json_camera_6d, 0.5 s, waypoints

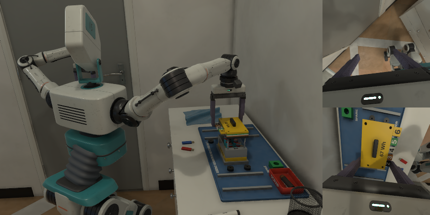R 280 63 1094, 6 93 37, -100 6 1, 105. L -460 -110 1592, 6 93 37, 85 14 -50, 128. Base. Camera 610, -6 -93 -37
{"right": {"position": [0.280, 0.063, 1.094], "rotation": [0.017, 0.369, -0.929, -0.998, 0.059, 0.006], "gripper": 0.105}, "left": {"position": [-0.460, -0.110, 1.592], "rotation": [0.516, -0.341, 0.786, 0.855, 0.144, -0.498], "gripper": 0.128}, "base": [0.000, 0.000, 0.000]}

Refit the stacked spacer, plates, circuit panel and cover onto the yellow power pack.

{"right": {"position": [0.281, 0.071, 1.098], "rotation": [0.016, 0.364, -0.931, -0.998, 0.061, 0.006], "gripper": 0.096}, "left": {"position": [-0.461, -0.110, 1.592], "rotation": [0.515, -0.341, 0.786, 0.855, 0.143, -0.498], "gripper": 0.128}, "base": [0.000, 0.000, 0.000]}
